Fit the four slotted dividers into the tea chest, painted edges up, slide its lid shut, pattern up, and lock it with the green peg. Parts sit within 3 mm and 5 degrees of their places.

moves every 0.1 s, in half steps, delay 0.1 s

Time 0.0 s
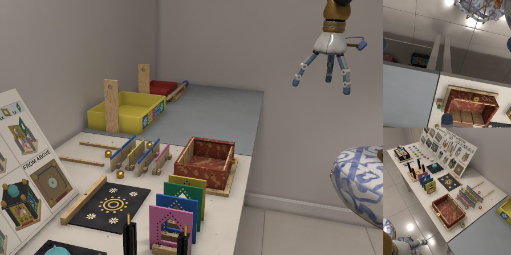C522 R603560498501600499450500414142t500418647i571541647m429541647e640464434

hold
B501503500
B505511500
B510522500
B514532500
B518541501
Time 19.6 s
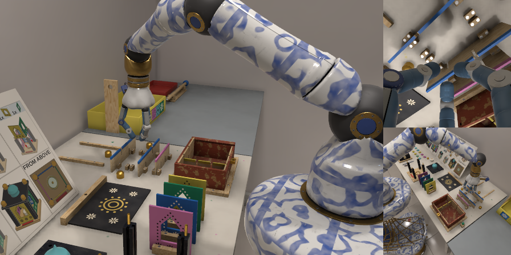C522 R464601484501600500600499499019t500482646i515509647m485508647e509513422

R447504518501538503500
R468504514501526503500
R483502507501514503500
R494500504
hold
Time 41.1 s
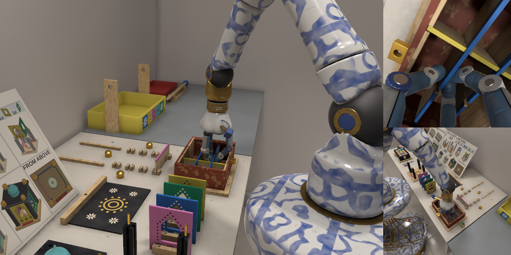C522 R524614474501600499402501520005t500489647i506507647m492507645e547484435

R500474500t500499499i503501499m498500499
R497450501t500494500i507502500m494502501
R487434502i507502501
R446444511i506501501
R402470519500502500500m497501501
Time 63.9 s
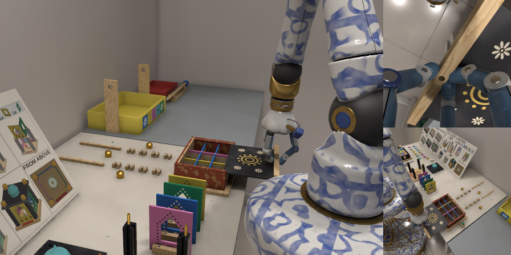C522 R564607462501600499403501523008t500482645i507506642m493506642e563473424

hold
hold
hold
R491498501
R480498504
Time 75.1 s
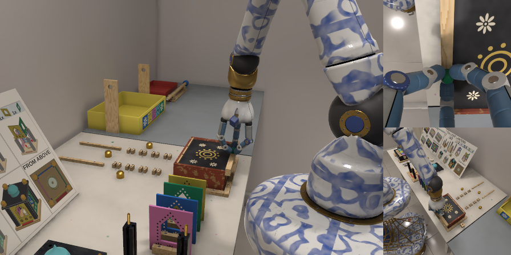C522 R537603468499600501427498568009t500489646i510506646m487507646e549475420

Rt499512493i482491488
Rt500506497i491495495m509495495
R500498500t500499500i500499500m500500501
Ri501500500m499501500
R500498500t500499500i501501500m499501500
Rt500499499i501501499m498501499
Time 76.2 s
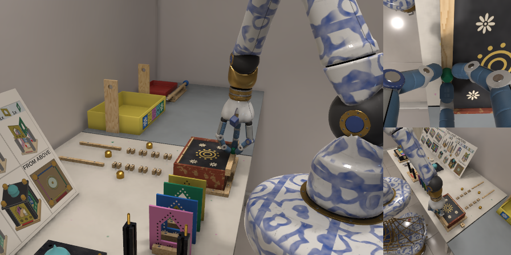C522 R537602468498600501427498568017t500484645i514508646m484509646e550475419

R500462500t500489501i509506501m493504501
R500446500t500489501i509505500m492505500
R500426500
R500416500500500500500t500497500
R500422500
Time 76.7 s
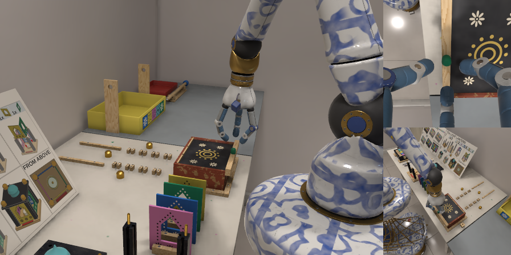C522 R537588468498600502427497568038t500472647i523513646m477513646e558469410

R500434500
R500456500
R500474500
R500486500
hold
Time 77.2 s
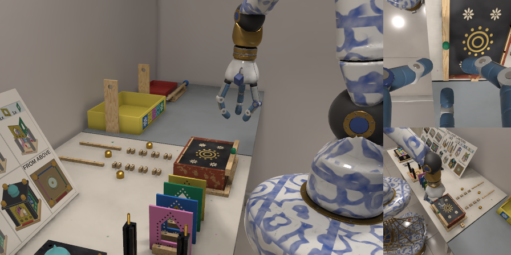C522 R537575468498600502427497568040t500472646i524514646m476514646e564467405

R500500500
hold
hold
hold
hold
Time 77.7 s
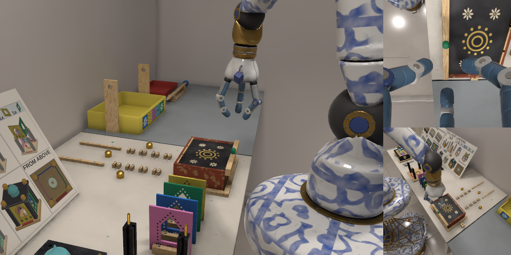C522 R537575468498600502427498568040t500472646i524514646m476514646e564467405

hold
hold
hold
hold
hold
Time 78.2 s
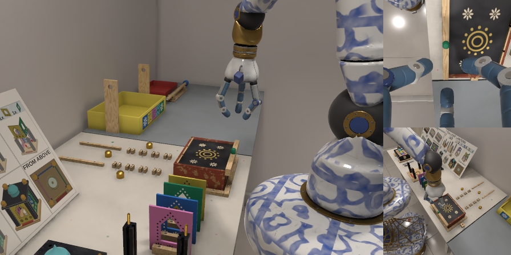C522 R537575468498600502427498568040t500472646i524514646m476514646e564467405

done
